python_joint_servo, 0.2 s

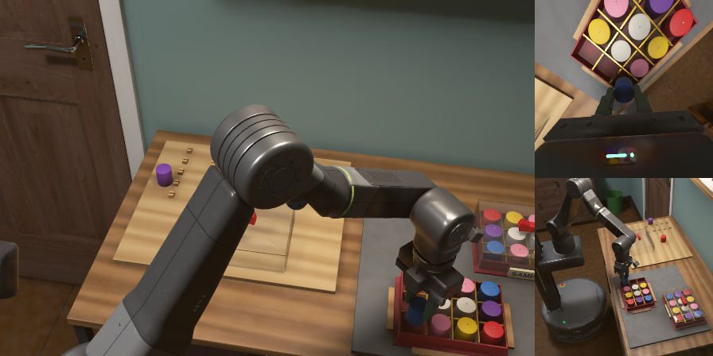R joints 49 46 72 0 62 -4, 386 -473 101, 0 0 -100, -70 -71 0, 34. Torso joints 403. Base. Camera -354 -319 1066, 72 12 -68, 18 -98 1
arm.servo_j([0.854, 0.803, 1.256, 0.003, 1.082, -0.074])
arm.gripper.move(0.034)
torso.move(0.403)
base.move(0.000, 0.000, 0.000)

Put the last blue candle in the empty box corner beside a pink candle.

arm.servo_j([0.854, 0.818, 1.269, 0.003, 1.053, -0.074])
arm.gripper.move(0.025)
